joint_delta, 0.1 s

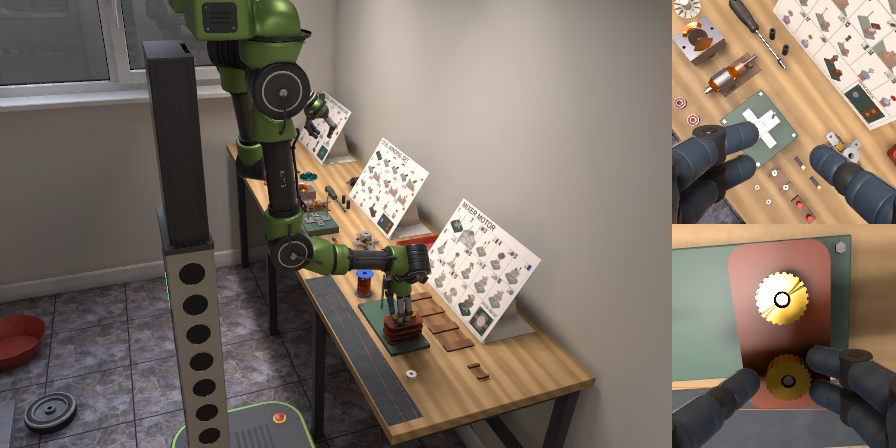R joints 4 -3 84 41 -86 80, 430 -158 94, 0 0 -100, 3 -100 0, 29, tips 0 -24 145, 12 22 147, -12 23 147. L joints 52 8 122 46 -103 98, 437 545 404, 32 27 -91, 73 -68 5, 32, tips 0 25 145, 12 -24 147, -12 -24 147. Torso joints 819. Base. Camera -198 -1322 1074, 31 83 -47, 94 -34 3

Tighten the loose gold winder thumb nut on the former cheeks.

R500502497500501501492t500504500i500495500m500495500 L499500499499500500499t500499500i500500500m500500500 B500500500
